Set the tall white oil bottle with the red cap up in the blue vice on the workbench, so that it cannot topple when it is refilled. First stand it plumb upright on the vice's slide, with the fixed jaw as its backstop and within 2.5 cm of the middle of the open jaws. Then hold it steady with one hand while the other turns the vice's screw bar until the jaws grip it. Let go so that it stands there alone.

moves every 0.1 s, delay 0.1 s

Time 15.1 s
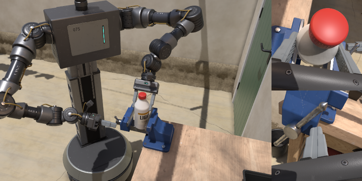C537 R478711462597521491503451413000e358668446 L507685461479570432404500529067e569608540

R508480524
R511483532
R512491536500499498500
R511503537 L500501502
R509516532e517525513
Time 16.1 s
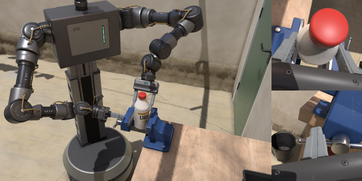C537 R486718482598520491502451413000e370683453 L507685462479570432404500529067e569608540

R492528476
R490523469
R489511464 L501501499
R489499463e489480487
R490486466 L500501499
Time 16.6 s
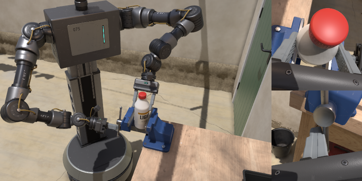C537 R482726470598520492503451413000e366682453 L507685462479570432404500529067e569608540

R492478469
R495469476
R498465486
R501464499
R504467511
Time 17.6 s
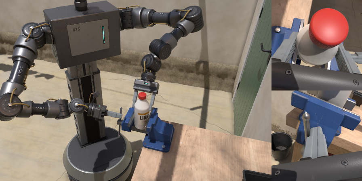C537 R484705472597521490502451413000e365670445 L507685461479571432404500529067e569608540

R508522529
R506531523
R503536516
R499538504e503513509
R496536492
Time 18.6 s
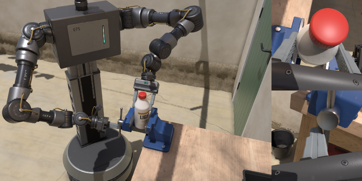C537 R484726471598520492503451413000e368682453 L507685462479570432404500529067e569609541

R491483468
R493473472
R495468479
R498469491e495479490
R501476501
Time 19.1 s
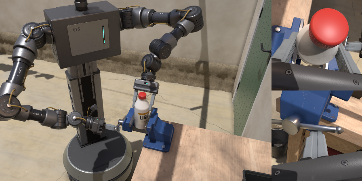C537 R481715460597521492503451413000e362672447 L507685461479571432404500530067e569608540

R501485503
hold
hold
L499501500
R500501500
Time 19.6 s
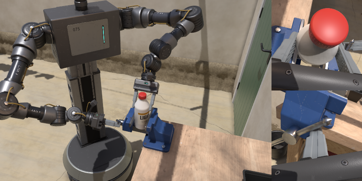C537 R481710461597521491502451413000e362668445 L507685461479570432404500529067e569609540

hold
R500500500
R500498501 L500501501
R501497503
R501495504
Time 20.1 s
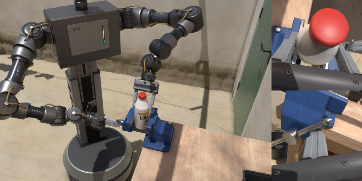C537 R482710461597521491503451413000e362668445 L507685461479570432404500529067e569608540

R502494505
R502493505
R502493505
R502493505
R502492506
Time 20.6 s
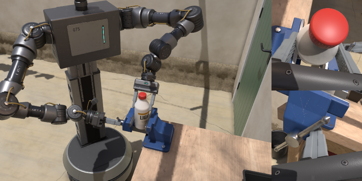C537 R482709462597522491503451413000e362667445 L507685461479570432404500529067e569608540

R503491507
R500499500500500499500 L500499501500500500500
hold
hold
hold
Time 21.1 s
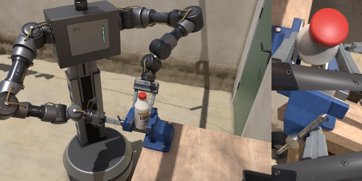C537 R482708462597521491503451413000e362668445 L507685461479570432404500529067e569608540

hold
hold
R500499500500499500500 L500499501500500500540
R500498499 L500499501500500500540
L500499501500500500540
L500499501500500500537
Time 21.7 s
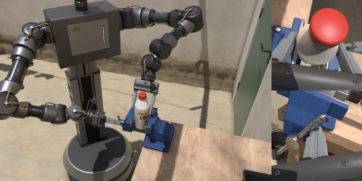C537 R482708462597521492503451413000e362667445 L507685461479570432404500529080e569608540

hold
hold
R497500501 L501498502
R489499504 L503493510
R480497507 L505486518
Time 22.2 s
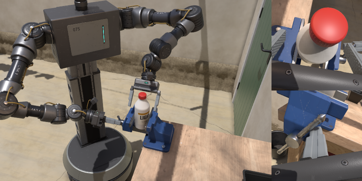C537 R481708462597521492503451413000e362667445 L507684462479570432404500529110e569608541

R471496510 L507478527
R465496511 L508474531
R466496510500501500500 L508475531
R471496509 L508478527
R478497506 L507484520500500500500
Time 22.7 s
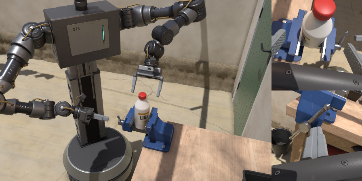C537 R466706467597522491502451413000e348666448 L511673476479570432404500529110e574601554

R486499504 L505489513e502489516
R493500502
hold
hold
L500500500
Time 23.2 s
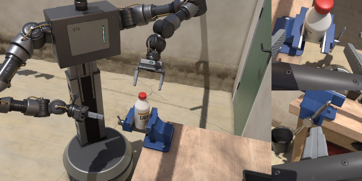C537 R460705469597521491502451413000e341665450 L513669481479570432404500529110e576597561

hold
hold
hold
hold
hold
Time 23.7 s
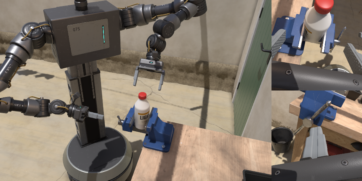C537 R461705469597521491502451413000e341665450 L513669481479570432404500529110e576597561

hold
hold
hold
hold
hold
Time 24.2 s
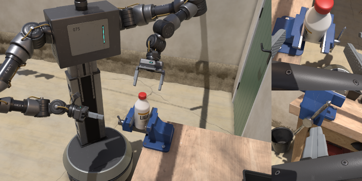C537 R461705469597521491502451413000e341665450 L513669481479570432404500529110e576597561

done
